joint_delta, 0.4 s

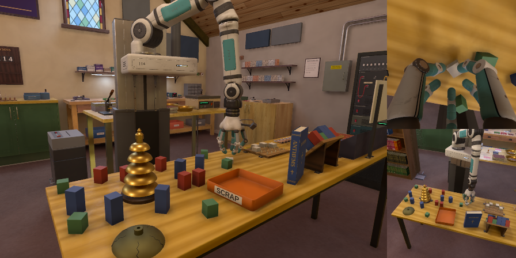R joints -43 60 113 1 7 159, 363 288 774, 0 0 -100, -45 -89 0, 47, tips 0 -31 146, 30 -9 146, 18 25 146, -18 26 146, -30 -9 146. Torso joints 813. Camera 1189 -280 1055, -89 42 -19, 42 91 2

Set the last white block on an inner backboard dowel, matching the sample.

R514519493503490503501t500500500i500500500m499500501r501500500l500500500
